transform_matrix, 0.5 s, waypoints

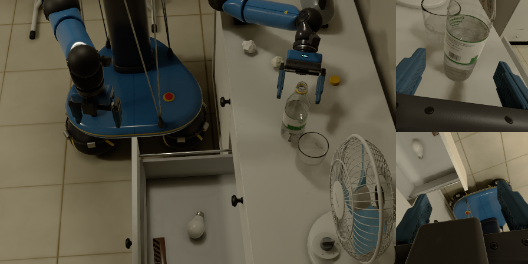R 680 -28 944, 0 0 -100, -19 -98 0, 94. L 618 509 913, 90 -24 -37, -26 -97 0, 94. Camera 1577 177 2143, -57 3 -82, 7 100 -1
right matrix: 0.981 -0.192 -0.001 0.680 -0.192 -0.981 0.002 -0.028 -0.001 -0.001 -1.000 0.944; gripper: 0.094
left matrix: 0.354 -0.257 0.900 0.618 -0.096 -0.967 -0.238 0.509 0.930 -0.002 -0.366 0.913; gripper: 0.094

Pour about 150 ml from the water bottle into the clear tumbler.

right matrix: 0.983 -0.183 0.003 0.680 -0.183 -0.983 -0.001 -0.028 0.003 0.000 -1.000 0.944
left matrix: 0.356 -0.260 0.898 0.577 -0.094 -0.966 -0.242 0.519 0.930 0.002 -0.368 0.934
